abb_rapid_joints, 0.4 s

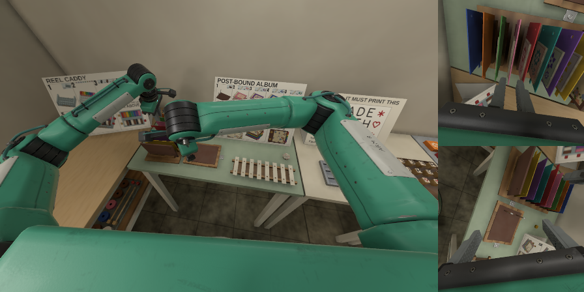R joints 86 4 -84 114 -121 92 -12, 458 150 1005, 44 25 -86, 75 43 51, 110. L joints 66 46 -58 96 62 -101 127, 661 325 950, 20 11 -97, -98 5 -20, 18. Torso joints 606. Camera 132 7 1392, 64 4 -77, 6 -100 0
T_ROB_R: MoveAbsJ [86.2,3.6,-83.8,114.1,-121.2,91.5,-12.0], vmax, fine, tool0;
T_ROB_R: g_MoveTo 110.0;
T_ROB_L: MoveAbsJ [66.4,46.4,-57.6,95.6,61.8,-101.2,127.1], vmax, fine, tool0;
T_ROB_L: g_MoveTo 18.3;
Set_torso [605.9];

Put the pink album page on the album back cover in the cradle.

T_ROB_R: MoveAbsJ [86.2,3.5,-83.8,114.0,-121.2,91.5,-12.0], vmax, fine, tool0;
T_ROB_L: MoveAbsJ [64.7,46.0,-57.9,93.9,60.4,-98.5,126.7], vmax, fine, tool0;
